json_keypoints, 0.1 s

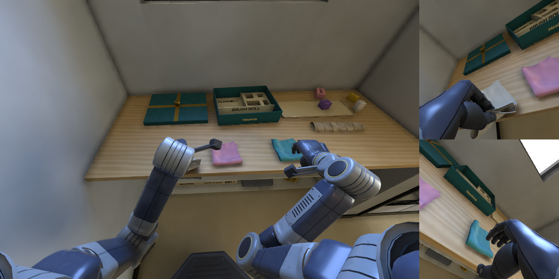R 418 -338 948, 25 -19 -95, 96 -7 26, 50, tips 15 14 125, 21 79 125, 4 80 125, -13 79 122, -27 82 109. L 431 63 948, 6 -5 -100, -96 -27 -4, 0, tips 13 -38 125, 18 -52 126, 4 -51 126, -12 -47 122, -28 -49 109. Base. Camera 111 -5 1414, 67 -4 -74, -5 -100 0
{"right": {"points": [388.1, -314.5, 1062.5, 383.7, -335.3, 939.3, 451.3, -339.9, 957.6], "thumb": [14.8, 14.3, 124.5], "index": [21.0, 79.3, 125.4], "middle": [3.7, 79.6, 125.4], "ring": [-12.6, 79.2, 122.0], "little": [-27.5, 81.8, 109.2]}, "left": {"points": [424.2, 69.7, 1067.5, 421.5, 60.8, 947.4, 440.7, 66.2, 948.3], "thumb": [13.5, -38.0, 125.4], "index": [17.7, -51.8, 125.8], "middle": [4.2, -50.9, 126.2], "ring": [-12.4, -46.9, 121.8], "little": [-27.6, -49.2, 109.5]}, "base": [0.0, 0.0, 0.000]}

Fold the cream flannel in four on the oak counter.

{"right": {"points": [388.3, -314.4, 1062.4, 383.7, -335.2, 939.2, 451.6, -339.9, 957.6], "thumb": [14.9, 14.0, 124.5], "index": [21.0, 79.5, 125.4], "middle": [3.7, 79.7, 125.4], "ring": [-12.6, 79.4, 122.0], "little": [-27.3, 81.4, 109.1]}, "left": {"points": [441.4, 77.4, 1067.0, 435.3, 67.5, 947.2, 455.0, 73.2, 947.4], "thumb": [17.4, -64.6, 114.5], "index": [19.3, -36.9, 119.8], "middle": [4.4, -42.7, 122.1], "ring": [-12.4, -47.2, 121.8], "little": [-27.5, -49.6, 109.5]}, "base": [0.0, -0.1, 0.000]}
